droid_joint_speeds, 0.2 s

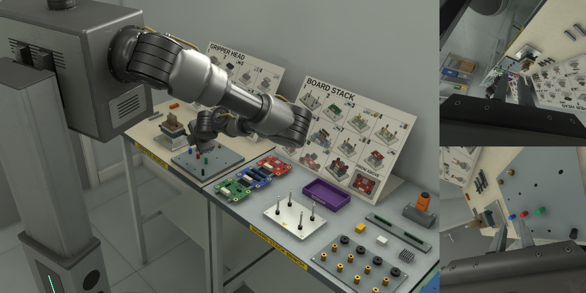R joints 49 39 -97 116 -14 -40 -32, 426 -77 943, 40 54 -74, -31 -68 -66, 25. L joints 65 77 -81 119 -47 20 47, 400 305 1106, 6 -71 -70, 100 8 0, 21. Torso joints 927. Base. Camera -597 -877 1774, 69 47 -54, 56 -83 -1

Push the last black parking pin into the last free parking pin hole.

[-0.19, 0.25, -0.25, 0.35, 0.79, -0.42, -2.25, 0.77, 0.00, 0.00, 0.00, 0.00, 0.00, 0.00, 0.00, 0.81, 0.000, 0.000, 0.000, 0.00]
